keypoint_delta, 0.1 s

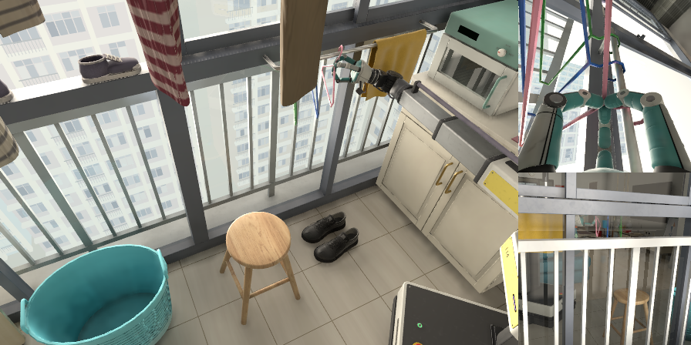R 285 678 1244, -96 -27 6, 28 -95 13, 3, tips 0 -10 131, 8 4 132, -8 4 132. Camera 1768, 0 72 70, 100 0 0

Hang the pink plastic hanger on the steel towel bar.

R502506505499505499495513498t500509495i489490489m510491489
